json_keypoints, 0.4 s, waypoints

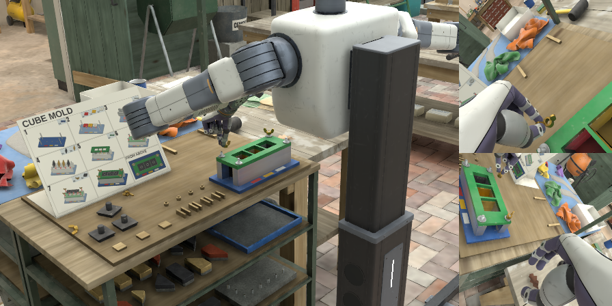R 398 -376 203, 0 0 -100, 74 67 0, 35, tips 15 22 125, 24 71 125, 6 72 125, -10 40 66, -22 39 60. L 474 -3 131, 0 1 -100, -99 15 0, 0, tips 15 -39 124, 16 -53 126, 7 -45 64, -10 -41 58, -22 -41 53. Base. Camera -837 1092 861, 69 -59 -41, -67 -75 -4
{"right": {"points": [397.8, -376.0, 323.1, 377.7, -394.5, 203.1, 417.9, -357.7, 203.1], "thumb": [15.3, 22.0, 124.6], "index": [24.0, 71.4, 125.5], "middle": [6.0, 71.6, 125.1], "ring": [-9.7, 40.3, 65.9], "little": [-21.6, 38.7, 59.8]}, "left": {"points": [474.1, -4.4, 251.2, 464.6, -2.0, 131.2, 484.3, -5.0, 131.2], "thumb": [14.8, -39.2, 124.2], "index": [16.4, -53.0, 125.7], "middle": [6.7, -44.9, 64.3], "ring": [-9.7, -41.4, 57.8], "little": [-21.5, -40.8, 52.6]}, "base": [0.0, 0.0, 0.000]}

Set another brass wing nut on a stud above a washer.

{"right": {"points": [397.7, -376.0, 323.3, 377.5, -394.4, 203.3, 418.0, -357.4, 203.4], "thumb": [15.2, 22.1, 124.6], "index": [24.0, 71.3, 125.5], "ring": [-9.7, 40.3, 65.5], "little": [-21.4, 38.6, 59.8]}, "left": {"points": [424.0, -109.5, 271.7, 415.8, -103.6, 151.7, 432.3, -114.9, 151.7], "thumb": [15.9, -47.1, 121.6], "index": [17.6, -44.7, 122.9], "middle": [6.7, -45.0, 64.2], "ring": [-9.8, -41.5, 57.5], "little": [-21.2, -40.8, 52.5]}, "base": [0.0, -0.1, 0.000]}
